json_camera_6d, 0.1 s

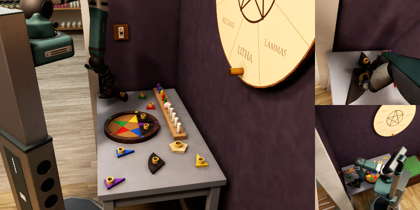R -272 -80 1646, -16 85 51, 65 -30 70, 11, tips 15 28 124, 15 64 125, 6 45 63. Base. Camera 782, 1 -89 -46
{"arm": {"position": [-0.272, -0.080, 1.646], "rotation": [-0.740, -0.441, 0.507, 0.654, -0.296, 0.697], "gripper": 0.011, "thumb": [0.015, 0.028, 0.124], "index": [0.015, 0.064, 0.125], "middle": [0.006, 0.045, 0.063]}, "base": [0.000, 0.000, 0.000]}

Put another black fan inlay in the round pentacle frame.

{"arm": {"position": [-0.249, -0.052, 1.593], "rotation": [-0.673, -0.455, 0.583, 0.727, -0.262, 0.634], "gripper": 0.000, "thumb": [0.015, 0.034, 0.122], "index": [0.017, 0.057, 0.124], "middle": [0.006, 0.045, 0.063]}, "base": [0.000, 0.000, 0.000]}
